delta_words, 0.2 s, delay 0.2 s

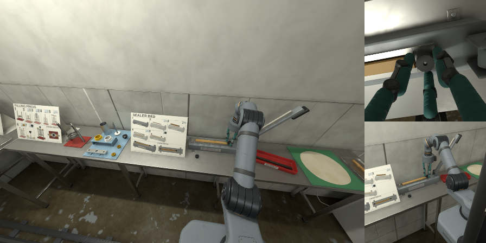R 358 686 612, 0 100 0, 91 0 41, 35. Camera 775, 0 63 78, 100 0 0

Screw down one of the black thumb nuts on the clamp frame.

R right 0 ccw 56
